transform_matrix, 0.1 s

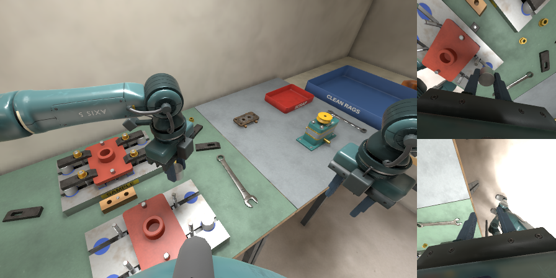R 320 -304 1012, 0 0 -100, -85 -52 0, 45. L 422 56 1009, 0 0 -100, 86 -51 0, 31. Base. Camera 112 -5 1406, 72 -4 -69, -5 -100 0
right matrix: 0.522 -0.853 0.003 0.320 -0.853 -0.522 0.002 -0.304 0.000 -0.003 -1.000 1.012; gripper: 0.045
left matrix: 0.509 0.861 0.002 0.422 0.861 -0.509 0.000 0.056 0.001 0.002 -1.000 1.009; gripper: 0.031
base: 0.000 0.000 0.000

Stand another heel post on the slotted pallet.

right matrix: 0.522 -0.853 0.002 0.320 -0.853 -0.522 0.002 -0.304 -0.001 -0.003 -1.000 1.012
left matrix: 0.509 0.861 0.006 0.418 0.861 -0.509 -0.004 0.034 -0.001 0.007 -1.000 0.962; gripper: 0.019
